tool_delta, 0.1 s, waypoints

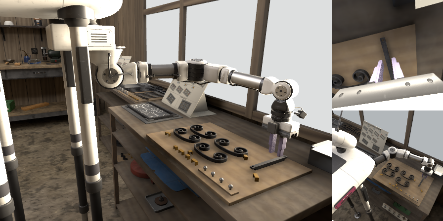R 397 375 778, 0 100 0, 48 0 -88, 24. Base. Camera 434, 0 28 96, 100 -1 0

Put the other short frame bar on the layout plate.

R500500500 B501499500
